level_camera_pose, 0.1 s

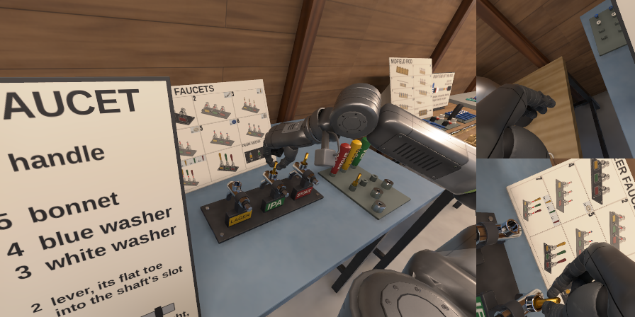R 124 295 416, 9 95 29, -90 -5 44, 0, tips 15 38 124, 16 56 126, 7 44 68, -10 41 60, -22 40 54. L -386 202 -81, 0 100 0, 70 0 -71, 96, tips 15 12 123, 21 -106 124, 4 -106 125, -13 -107 122, -28 -104 102. Base. Head -45 29. Camera 439, 6 57 82, 100 -10 0
R531574354509595529410495544000t500500500i500500500m500500500r500500500l500500500 L404551230500600500570500429096t500500500i500500500m500500500r500500500l500500500 B500500500 E500500

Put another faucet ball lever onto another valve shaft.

R531574354505595530405495532000t501504499i500496499m500501500 E501500
